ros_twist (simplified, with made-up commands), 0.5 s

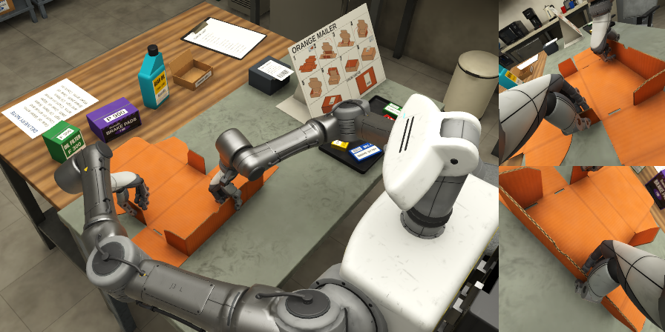R 557 -85 22, -47 -12 -88, 85 21 -48, 0, tips 18 42 128, 20 58 124, 7 47 74, -11 44 66. L 737 116 64, -17 -1 -98, -7 100 0, 16, tips 16 -33 134, 25 -64 136, 6 -67 136, -11 -68 131. Base. Camera -33 510 1087, 46 -51 -73, -75 -66 -1

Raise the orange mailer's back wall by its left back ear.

right_twist: {linear: {x: -0.001, y: 0.000, z: -0.001}, angular: {x: 0.00, y: 0.02, z: 0.01}}
right_gripper: {position: 0.008}
right_thumb: {thumb_x: -0.001, thumb_y: -0.037, thumb_z: 0.000}
right_index: {index_x: -0.009, index_y: 0.045, index_z: 0.028}
right_middle: {middle_x: 0.000, middle_y: 0.000, middle_z: -0.008}
right_ring: {ring_x: 0.000, ring_y: 0.002, ring_z: -0.010}
left_twist: {linear: {x: 0.001, y: 0.000, z: -0.003}, angular: {x: 0.00, y: 0.00, z: 0.00}}
left_gripper: {position: 0.000}
left_thumb: {thumb_x: 0.002, thumb_y: -0.015, thumb_z: 0.000}
left_index: {index_x: 0.000, index_y: 0.012, index_z: 0.000}
left_middle: {middle_x: 0.000, middle_y: 0.018, middle_z: 0.000}
left_ring: {ring_x: 0.000, ring_y: 0.016, ring_z: 0.000}
cmd_vel: {linear: {x: 0.000, y: 0.000}, angular: {z: 0.000}}
